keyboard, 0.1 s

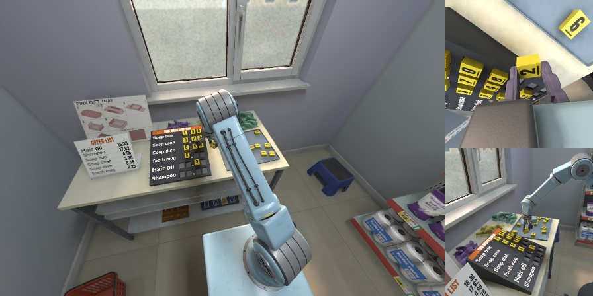R -67 625 634, -4 98 18, 85 13 -51, 32. Camera 732, 0 73 69, 100 0 0

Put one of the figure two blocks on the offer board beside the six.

> a8 r1 s5 e4 j1 x31
